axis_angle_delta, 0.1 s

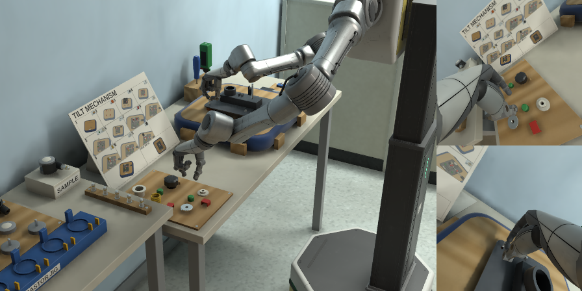R 672 50 108, 11 5 -99, 99 0 11, 0, tips 18 43 123, 19 61 124, 7 48 73, -11 45 65. L 447 574 100, 0 0 -100, -100 -1 0, 15, tips 15 -29 134, 16 -72 135, 7 -47 80, -11 -43 71. Base. Camera -458 1999 1116, 43 -77 -48, -87 -49 0

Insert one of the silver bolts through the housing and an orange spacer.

right position: -0.1 -0.1 -0.1; gripper: 0.1; thumb: 0.0 0.4 -0.1; index: 0.1 -0.4 -0.2; middle: 0.0 0.0 0.0; ring: 0.0 0.0 0.0
left position: 0.0 0.0 0.0; gripper: 1.5; thumb: 0.0 0.0 0.0; index: 0.0 0.0 0.0; middle: -0.1 0.0 0.0; ring: 0.0 0.0 0.0
base: 0.0 0.0 0.0
